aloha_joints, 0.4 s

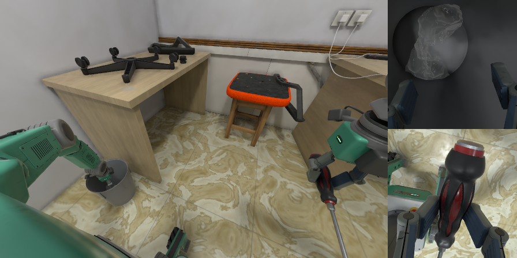R joints 126 39 70 125 115 78 -101, 365 -171 756, 0 0 -100, -1 -100 0, 30. L joints 64 53 21 60 -35 0 123, 311 719 210, 14 21 -97, 56 79 26, 81. Torso joints 11. Base. Head 23 40. Camera 120 35 1024, 70 30 -65, 39 -92 0
[1.123, 0.932, 0.373, 1.043, -0.603, -0.004, 2.144, 0.70, 2.197, 0.677, 1.225, 2.187, 2.004, 1.359, -1.757, 0.25, 0.011, 0.000, 0.000, 0.000, 0.401, 0.700]

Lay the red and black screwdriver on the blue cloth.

[1.131, 0.930, 0.359, 1.053, -0.599, 0.004, 2.147, 0.70, 2.197, 0.677, 1.225, 2.187, 2.005, 1.360, -1.757, 0.00, 0.011, 0.000, 0.000, 0.000, 0.401, 0.700]
